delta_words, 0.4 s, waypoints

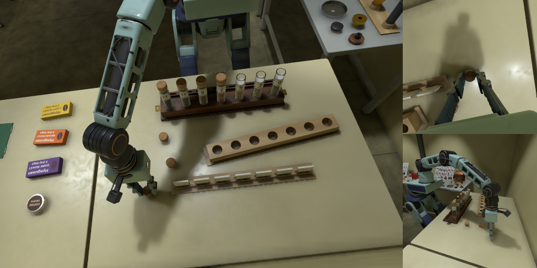R -221 691 158, 2 99 -14, -99 0 -10, 31. Base. Camera 728, -7 90 44, 100 8 0

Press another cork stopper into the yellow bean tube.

R right 10 up 28 away 12 close 31 B500500500
